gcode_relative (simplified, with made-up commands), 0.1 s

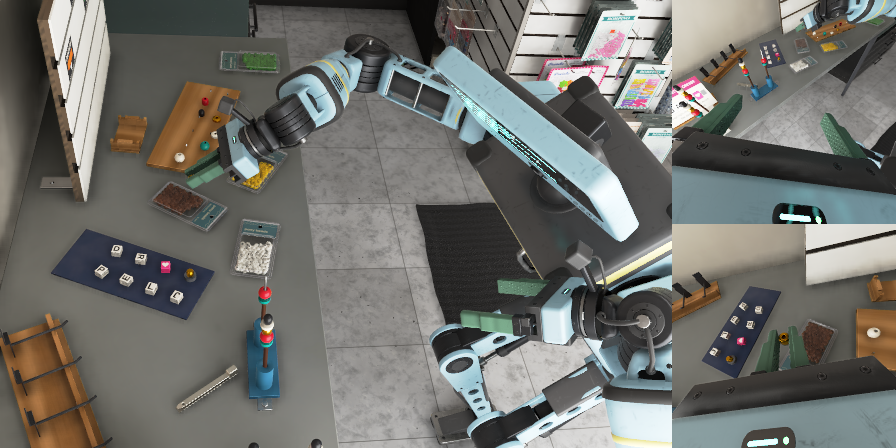R 708 -288 914, 82 -5 -57, -7 -100 -1, 14. L 378 191 1072, 60 -62 -50, -79 -53 -30, 110. Base. Camera 830 684 1832, -27 -64 -72, -95 28 11

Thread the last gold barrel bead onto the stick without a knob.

T1 G91 G1 X-7.4 Y20.4 Z7.7 A-0.1 B-0.1 C2.1 S9.3
